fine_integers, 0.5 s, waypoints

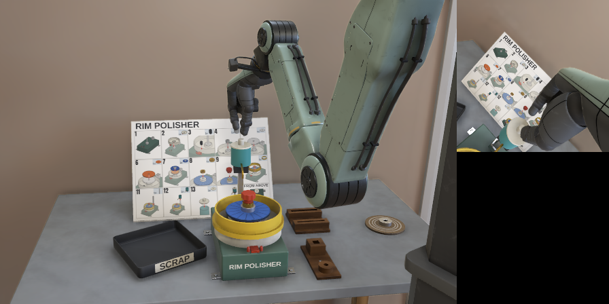R 603 -87 291, 2 3 -100, 99 -16 2, 11, tips 19 35 149, 21 78 151, 8 52 87, -14 48 80. Base. Camera -381 572 643, 80 -50 -34, -53 -85 1
60256,-8651,29104,-23812,-20358,-528,1090,1909,3513,14889,2069,7787,15054,818,5240,8705,-1371,4816,7994,0,0,0

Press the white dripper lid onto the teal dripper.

60226,-8658,35566,-23807,-20356,-521,3602,1997,1636,14895,1983,9575,15057,820,5237,8994,-1373,4816,8006,-4,0,-2
